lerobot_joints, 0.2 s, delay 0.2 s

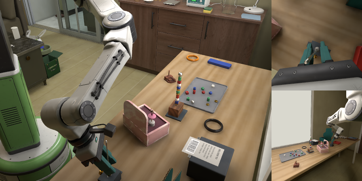R joints 85 85 105 52 -68 -87 64, 186 -616 844, 44 -21 -87, -43 -90 0, 24. Torso joints 394. Base. Camera 60 -1052 1413, 36 75 -56, 90 -43 0
{"j1.pos": 84.7, "j2.pos": 84.8, "j3.pos": 105.2, "j4.pos": 52.1, "j5.pos": -68.2, "j6.pos": -86.5, "j7.pos": 64.4, "grip.pos": 25, "t1.pos": 393.6, "forward.pos": 0.0, "left.pos": 0.0, "turn_left.pos": 0.0}

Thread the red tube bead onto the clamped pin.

{"j1.pos": 83.3, "j2.pos": 87.9, "j3.pos": 103.2, "j4.pos": 55.1, "j5.pos": -69.1, "j6.pos": -89.8, "j7.pos": 64.7, "grip.pos": 25, "t1.pos": 393.6, "forward.pos": 0.0, "left.pos": 0.0, "turn_left.pos": 0.0}
